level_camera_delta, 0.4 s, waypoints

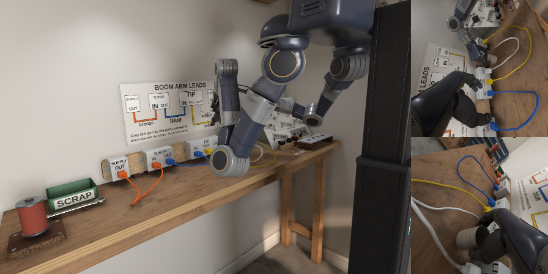R 130 287 1165, -15 97 19, -80 0 -60, 47, tips 15 14 124, 24 75 125, 7 76 125, -10 43 56, -22 41 51. L 37 137 915, -44 88 19, -39 0 -92, 60, tips 15 -10 125, 24 -84 126, 7 -85 125, -10 -41 66, -21 -39 60. Base. Camera 1250, -1 21 98, 100 6 0

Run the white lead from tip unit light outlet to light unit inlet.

R500522500501500501485t500511499i499494499m500493499r501499501l501499501 L500500500500500500499t500500500i500500500m500500500l499500500 B500500500
